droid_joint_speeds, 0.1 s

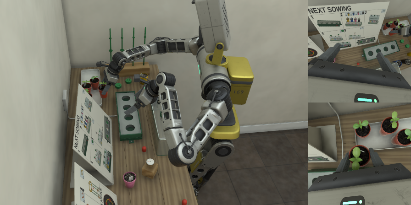R joints 63 35 -65 84 -126 71 28, 594 -162 117, 44 14 -89, 29 -96 0, 55. L joints 66 57 -36 137 -108 98 48, 410 196 336, 61 -18 -77, -29 -96 0, 110. Torso joints 440. Base. Camera 358 1216 1231, -3 -76 -65, -100 -1 5

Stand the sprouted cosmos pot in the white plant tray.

[0.14, -0.14, 0.09, -0.85, 0.16, -0.19, -0.43, 0.59, 0.00, 0.00, 0.00, 0.00, 0.00, 0.00, 0.00, 0.00, 0.000, 0.000, 0.000, 0.00]
